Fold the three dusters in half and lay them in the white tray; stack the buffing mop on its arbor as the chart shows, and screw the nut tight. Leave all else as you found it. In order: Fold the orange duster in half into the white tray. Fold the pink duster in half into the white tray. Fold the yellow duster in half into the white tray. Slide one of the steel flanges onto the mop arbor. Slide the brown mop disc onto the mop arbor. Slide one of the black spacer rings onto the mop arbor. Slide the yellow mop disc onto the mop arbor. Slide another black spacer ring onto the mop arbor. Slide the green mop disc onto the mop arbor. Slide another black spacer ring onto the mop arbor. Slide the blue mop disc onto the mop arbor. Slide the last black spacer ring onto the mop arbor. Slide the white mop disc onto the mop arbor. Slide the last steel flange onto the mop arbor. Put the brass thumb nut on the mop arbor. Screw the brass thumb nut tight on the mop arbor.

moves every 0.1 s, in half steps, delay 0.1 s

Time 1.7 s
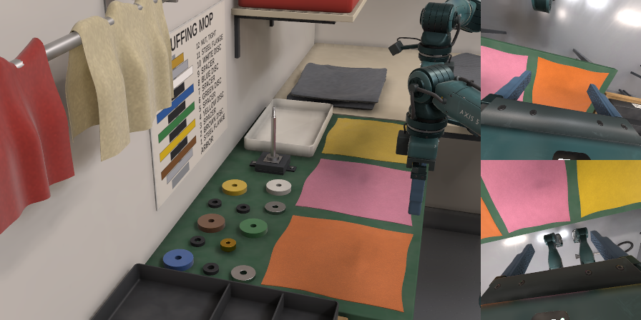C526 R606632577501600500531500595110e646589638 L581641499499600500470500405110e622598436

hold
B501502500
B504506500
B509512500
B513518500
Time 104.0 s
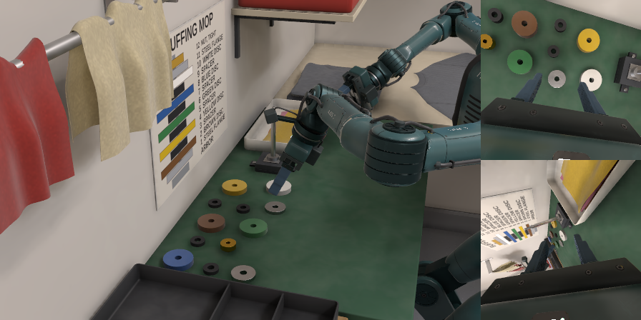C526 R557647614424547456541588523050e654605687 L520658544458590513530500595071e561602464

hold
hold
hold
hold
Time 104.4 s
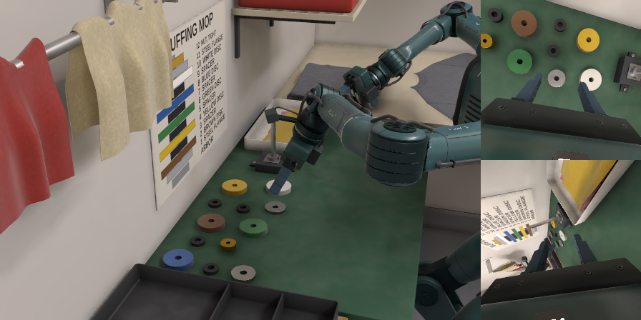C526 R558647614424547456540588523050e654605688 L520658544458590513530500595071e561602464

L496514499500500500497
L492528499500500500496
L490534498
L490530498
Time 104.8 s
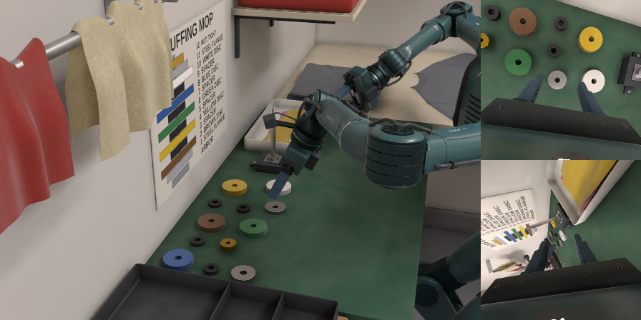C526 R558647614424547456540588523050e654605687 L519662544458590513530500595067e561603464

L492526499
L494524497500500500497
L496522499
L496518499
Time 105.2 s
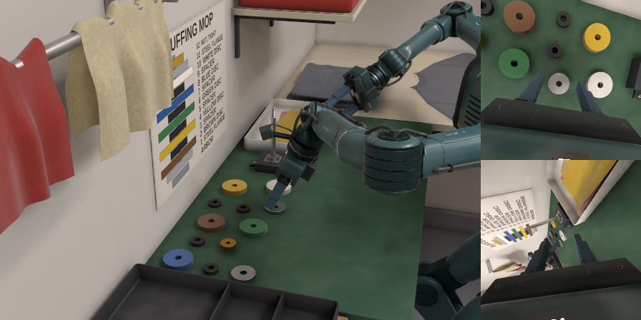C526 R558647614424547456540588523050e654605687 L517667544458590513530500595064e560606465

L500514500
L500512500
L500510500
L500508500
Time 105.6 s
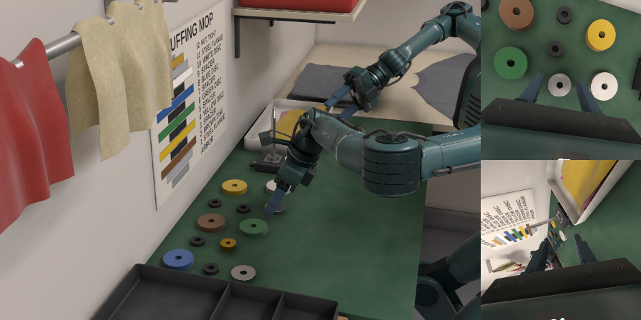C526 R558647614424547456540588523050e654605687 L517671544458590513530500595064e560608465

L500508500
L500506500
L500504500
L500504500
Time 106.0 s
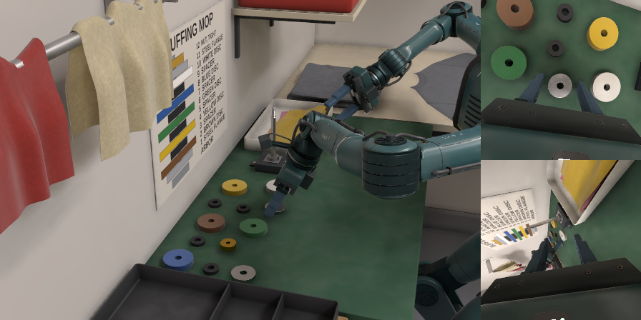C526 R558647614424547456540588523050e654605687 L517672543458590513530500595064e560609465

hold
L500502500
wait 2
L502502500500500500496
hold
L502500500500500500495
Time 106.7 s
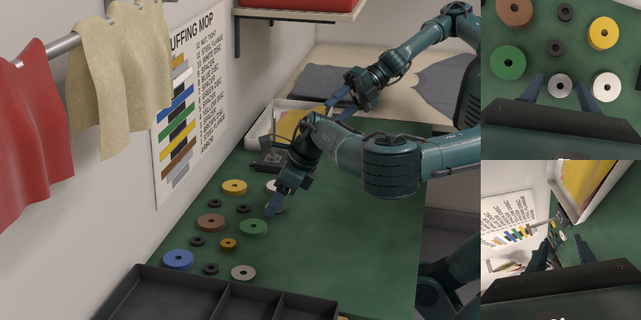C526 R558647614424547456540588523050e654605687 L517672544458590513530500595061e560609465

hold
L500500500500500500495
hold
L500500500500500500495
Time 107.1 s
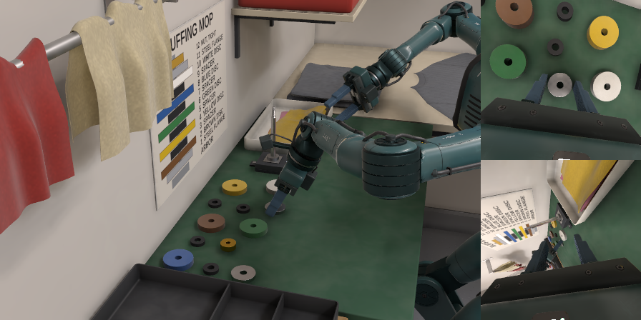C526 R558647614424547456540588523050e654605687 L517672544458590513530500595051e560609465

hold
L500500500500500500495
hold
hold
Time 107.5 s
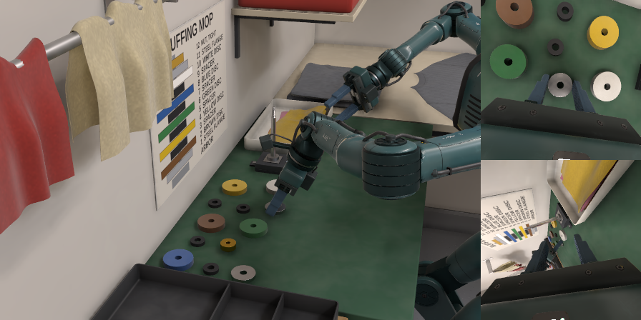C526 R558647614424547456540588523050e654605687 L517672543458590513530500595045e560609465

L500500500500500500505
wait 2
L500492500
L500484500
L500476500
L500472500
L500468500
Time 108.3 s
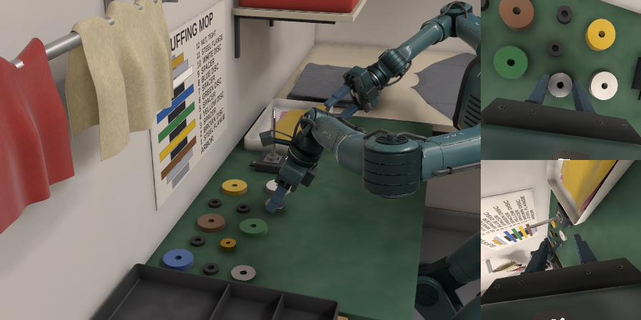C526 R558647614424547456540588523050e654605687 L517669543458590513530500595045e560608465

L500464500500502500500
L501458506500506500500
L504450515500508500500e499476506
L506440527500510500500e496470516
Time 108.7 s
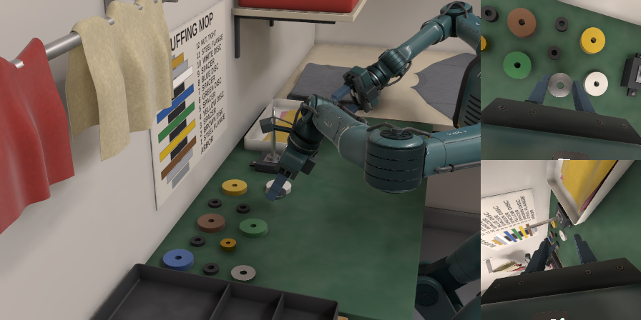C526 R558647614424547456540588523050e654605687 L518662544458590514532500595045e561605464

L508432538500512500500e495464521
L511430544500512500500
L513432549500512500500
L512438550500512500500
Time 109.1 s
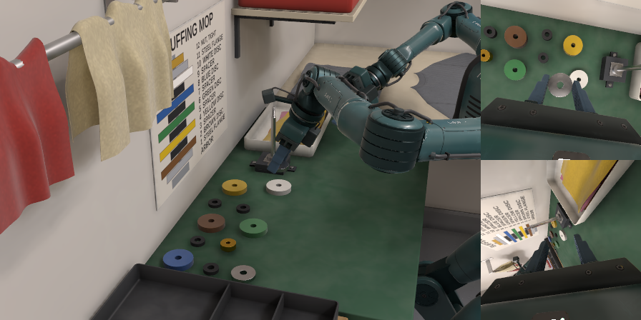C526 R558647614424547456540588523050e654606687 L520648551460590517540500592045e559598469

L512448552500512500500
L512458554500512500500
L511466558500512500500
L512470565500510502500
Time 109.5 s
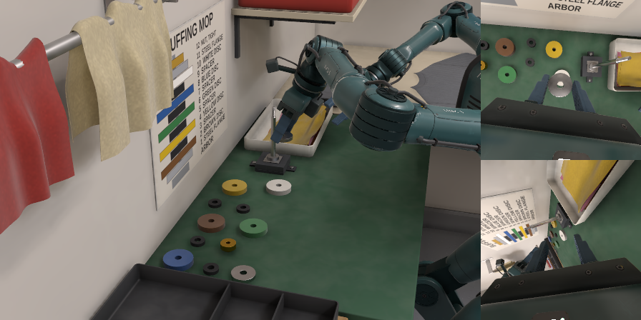C526 R558647614424547456540588523050e654606687 L522636563462590521548500588045e557593478

L511474571502510500500
L511476571502512500500e493482560
L510480564500512500500e498480554
L508484554500512502500e497492546
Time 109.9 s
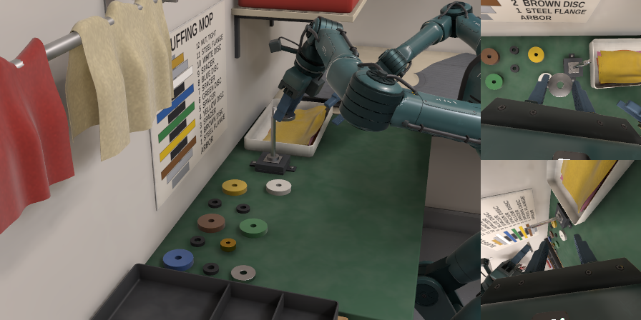C526 R558648614424547456541588523050e654605687 L525630577464590524555500584045e555589490

L505490543502512502500e498496536
L503496531502506500500e500496526
L503498523e499500522
L500498516
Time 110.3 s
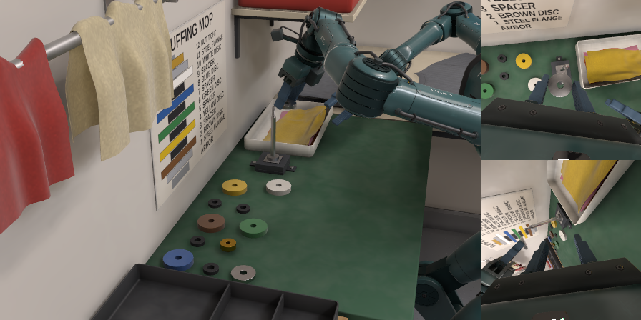C526 R558647614424547456540588523050e654606687 L526628587465590527561500579045e555587498

L500500510
hold
hold
hold
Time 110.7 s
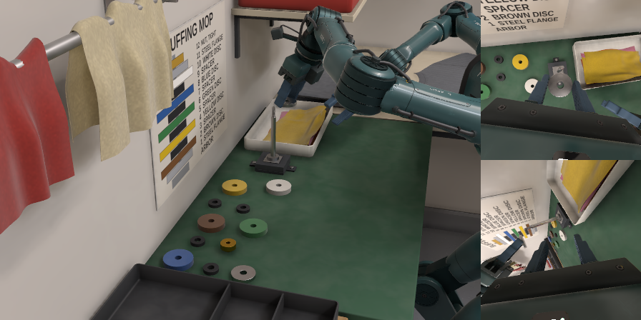C526 R558648614424547456540588523050e654605687 L526628590465590527561500579045e554588501

L486502512
L472504524
L469504528
L474502522
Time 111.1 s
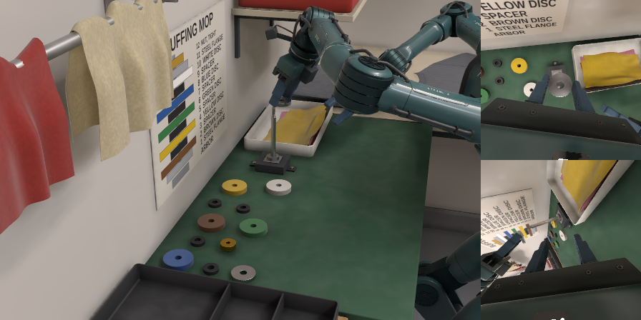C526 R558648614424547456540588523050e654605687 L522629593465590527561500579045e554588504

L481502517
L488504510
L495504505
hold
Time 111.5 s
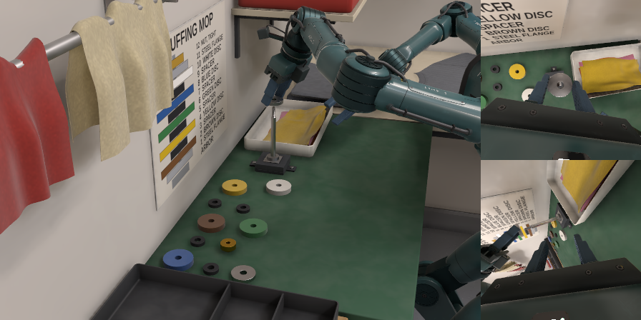C526 R558647614424547456540588523050e654605687 L519630596465590527561500579045e554590508

L500500500
L500502500
hold
hold
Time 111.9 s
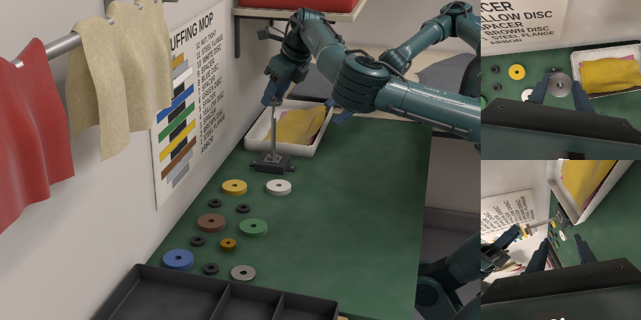C526 R558647614424547456540588523050e654605687 L519630596465590527561500579045e554590508

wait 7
L501502496
L501506494
L501506494
hold
